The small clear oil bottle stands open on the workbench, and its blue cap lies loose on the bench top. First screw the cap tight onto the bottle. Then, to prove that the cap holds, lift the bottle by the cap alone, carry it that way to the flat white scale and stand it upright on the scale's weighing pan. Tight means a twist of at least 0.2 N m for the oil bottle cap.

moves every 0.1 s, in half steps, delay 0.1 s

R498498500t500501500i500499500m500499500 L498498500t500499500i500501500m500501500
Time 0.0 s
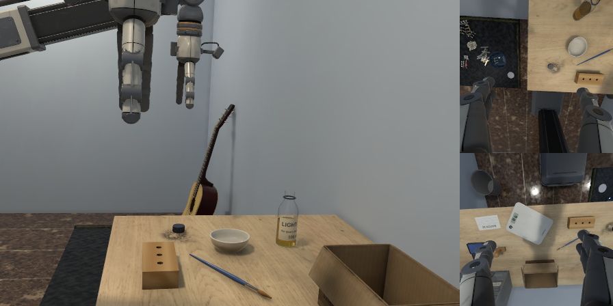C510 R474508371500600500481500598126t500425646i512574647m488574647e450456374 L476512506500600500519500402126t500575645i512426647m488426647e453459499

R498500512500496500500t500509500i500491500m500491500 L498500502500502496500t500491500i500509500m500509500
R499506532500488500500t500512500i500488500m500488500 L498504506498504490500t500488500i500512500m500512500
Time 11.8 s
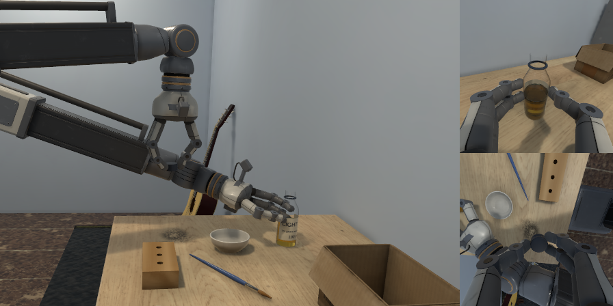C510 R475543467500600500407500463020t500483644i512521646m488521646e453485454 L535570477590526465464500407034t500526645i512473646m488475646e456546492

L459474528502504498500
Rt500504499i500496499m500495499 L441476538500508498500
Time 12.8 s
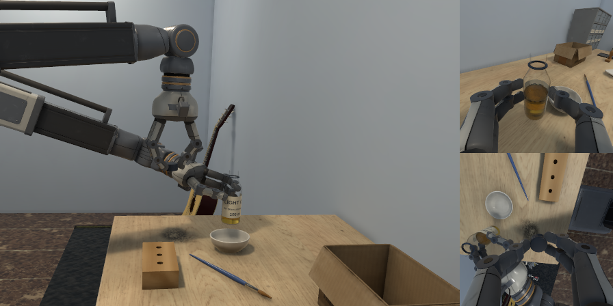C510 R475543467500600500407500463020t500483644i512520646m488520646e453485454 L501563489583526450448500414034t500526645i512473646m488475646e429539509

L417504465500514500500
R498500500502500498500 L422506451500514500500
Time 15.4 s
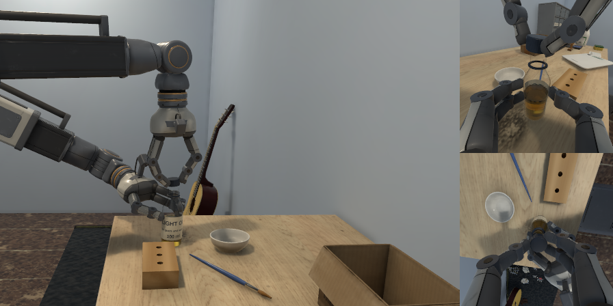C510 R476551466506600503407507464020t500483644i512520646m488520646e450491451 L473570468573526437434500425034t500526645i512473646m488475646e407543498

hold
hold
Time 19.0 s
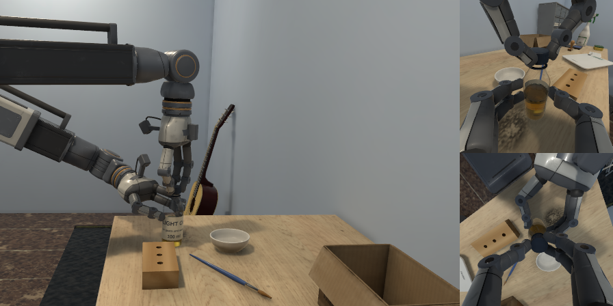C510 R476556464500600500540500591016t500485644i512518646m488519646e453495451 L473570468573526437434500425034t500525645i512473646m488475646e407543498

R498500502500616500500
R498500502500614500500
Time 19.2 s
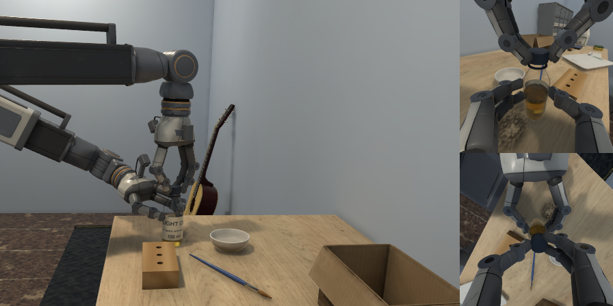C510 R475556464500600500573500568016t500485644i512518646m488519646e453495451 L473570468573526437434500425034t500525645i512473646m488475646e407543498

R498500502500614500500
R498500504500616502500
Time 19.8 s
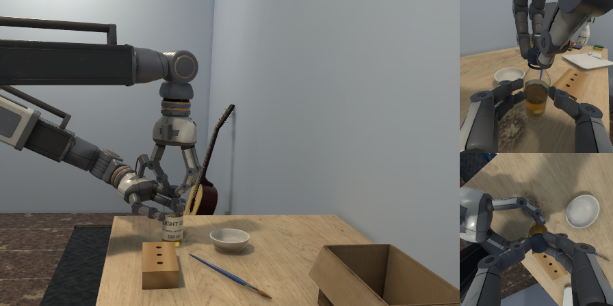C510 R475556465500600500591500459016t500485644i512518646m488519646e453495452 L473570468573526437434500425034t500526645i512474646m488475646e407543498

R500500502500558502500
R500500500500542500500
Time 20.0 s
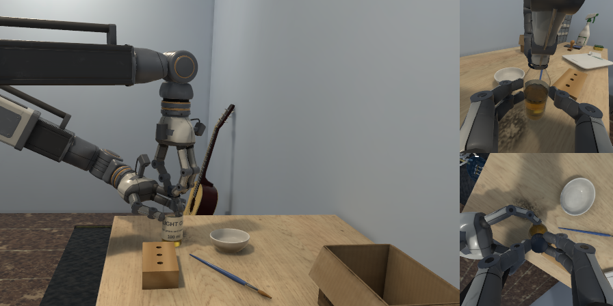C510 R475556465500600500575500434016t500485644i512518646m488519646e453495452 L473570468573526437434500425034t500526645i512474646m488475646e407543498

R500500500500534500500
R500500500500532500500
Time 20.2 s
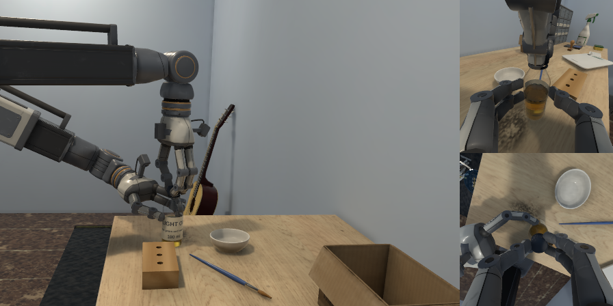C510 R475556465500600500565500424016t500485644i512518646m488519646e453495452 L473570468573526437434500425034t500526645i512474646m488475646e407543498

R500500500500532500500
R500500500500530500500
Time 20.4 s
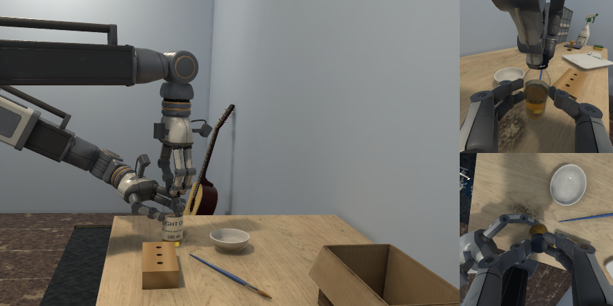C510 R476556465500600500556500417016t500485644i512518646m488519646e453495453 L473570468573526436434500425034t500526645i512474646m488475646e407543498

R500500500500522500500
R498500500502514500500
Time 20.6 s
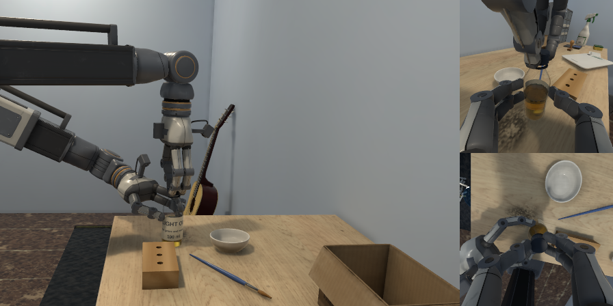C510 R476556465500600500547499412016t500485644i512518646m488519646e453495453 L473570468573526436434500425034t500525645i512474646m488475646e407543498

R498500500502512500500
R498500500502512500500
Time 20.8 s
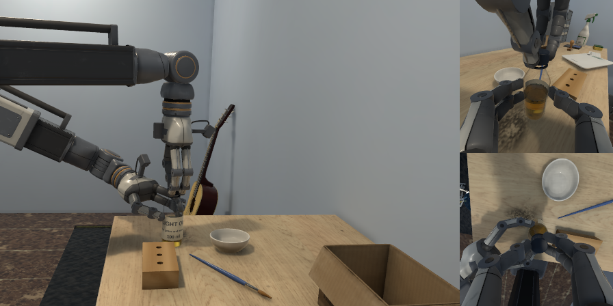C510 R476556465500600500542499409016t500485644i512518646m488519646e453495453 L473570468573526436434500425034t500525645i512474646m488475647e407543498

R498500500500512502500
R498500500500512502500
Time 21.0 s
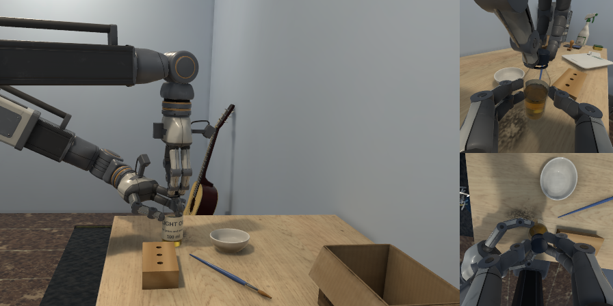C510 R476556465501600500538500408016t500485644i512518646m488519646e453495453 L473570468572526436434500425034t500525645i512474646m488475647e407543498

R498498500500496500500 L498498500500500500500
hold
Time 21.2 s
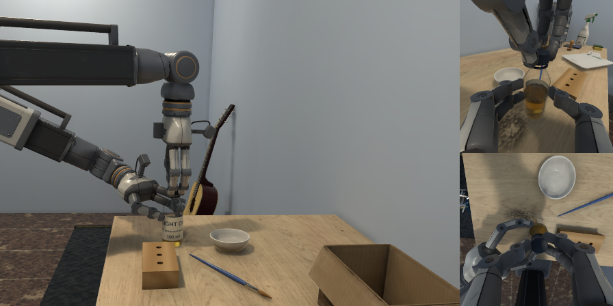C510 R476556465500600499535500406016t500485644i512518646m488519646e454495453 L473570468572526436434500425034t500525645i512474646m488475647e407543498

hold
hold
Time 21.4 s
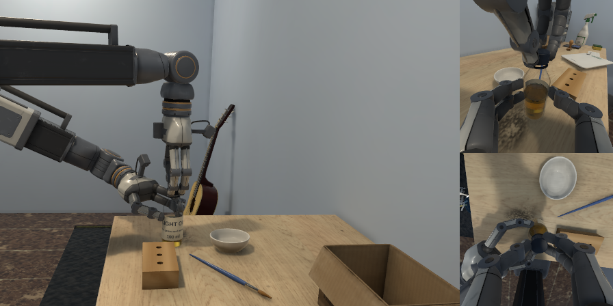C510 R476556465500600499539499408016t500485644i512518646m488519646e453495453 L473570468572526436433500425034t500525645i512474646m488475647e408544499

hold
R500498498502496500500t500525486i500480492m500477491 Lt500490497i500510497m500510497
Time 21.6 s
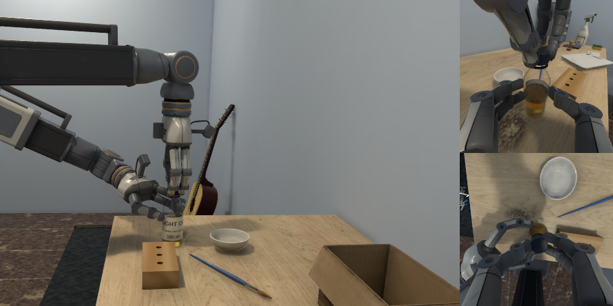C510 R476556465500600499539499408016t500485644i512518646m488519646e453495453 L473570468572526436433500425034t500525645i512474646m488475647e408544499

R500498498502492500500t500523488i500482493m500479492 Lt500499500i500501500m500501500
R498498500500488500500t500521490i500484494m500481493 Lt500501500i500499500m500499500
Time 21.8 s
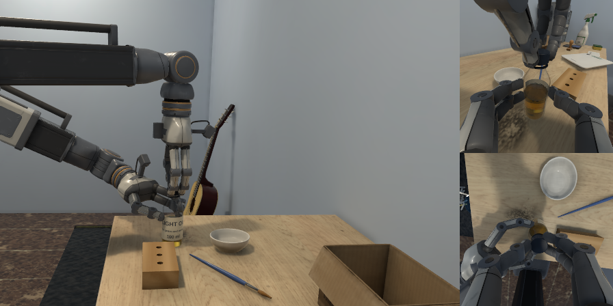C510 R476556465500600500540499408016t500485644i512518646m488519646e453495453 L473570468572526436433500425034t500525645i512474646m488475647e408544499

R498496500500488500500t500520491i500485495m500482494 L496496502t500502500i500497500m500497500
R498488500t500519491i500485495m500483494 L490494508t500503500i500497500m500497500
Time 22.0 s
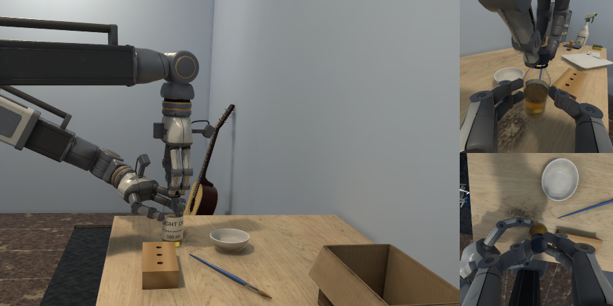C510 R476556465500600500543499410017t500485644i512518646m488519646e453495453 L473570468572526436434500425037t500527645i512472646m488473647e407543499

R500474496t500518491i500486495m500484494 L477488517t500508500i500493500m500493500
R500454488t500518492 L459480532t500516500i500485500m500485500
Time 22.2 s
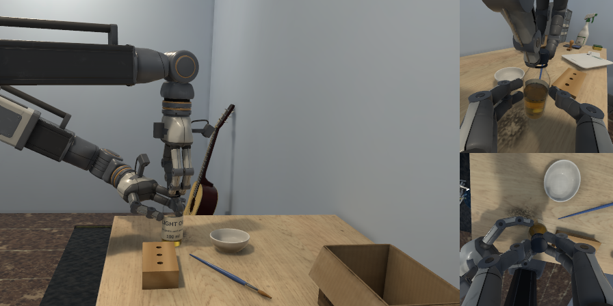C510 R476555465500600500546499411017t500485644i512519646m488519646e453495453 L472570469572526436434500425040t500528645i512471646m488471647e407543499

R501438476500502500500t500517492 L446472546t500519500i500483500m500482499
R504428452500510500500i500486495 L444468550i500487500
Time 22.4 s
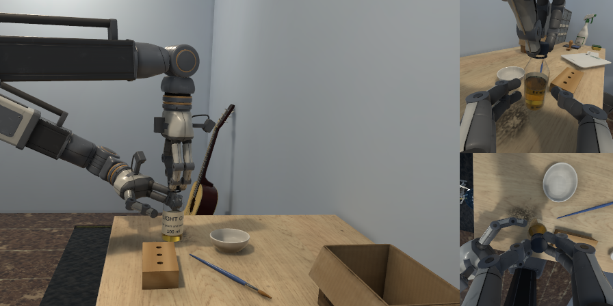C510 R476552465500600500546500411017t500485644i512519646m488519646e453492452 L469569472572526436434500425052t500535645i512465646m488466647e404542501

R509428426500520500500 L450468544m500492500
R512440406500526500500m500485495 L459472532t500503500
